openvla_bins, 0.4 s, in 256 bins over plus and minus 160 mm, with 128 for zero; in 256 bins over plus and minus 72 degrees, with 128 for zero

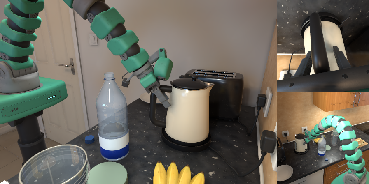R 97 31 613, 59 77 24, 6 -34 94, 50. Camera 385, -2 -94 -33

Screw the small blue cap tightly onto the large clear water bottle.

102 91 119 128 125 128 116
